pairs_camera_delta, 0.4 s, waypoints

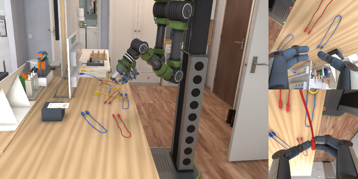R -30 -60 1606, 3 100 7, 96 -5 28, 6, tips 0 -12 128, 12 11 130, -12 11 131. L -86 -32 1352, -29 80 52, -69 20 -69, 20, tips 0 19 130, 12 -18 131, -12 -18 130. Base. Camera 1429, 5 -95 -31

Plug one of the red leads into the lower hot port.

R: position x=-39 y=-109 z=-24 rotation rx=-14.8 ry=+0.3 rz=-4.5 grip=-6 thumb thumb_x=+0 thumb_y=+5 thumb_z=-3 index index_x=+0 index_y=-5 index_z=-2 middle middle_x=+0 middle_y=-4 middle_z=-2 | L: position x=+0 y=+0 z=+0 grip=+1 thumb thumb_x=+0 thumb_y=+1 thumb_z=+0 index index_x=+0 index_y=+0 index_z=+0 middle middle_x=+0 middle_y=+0 middle_z=+0
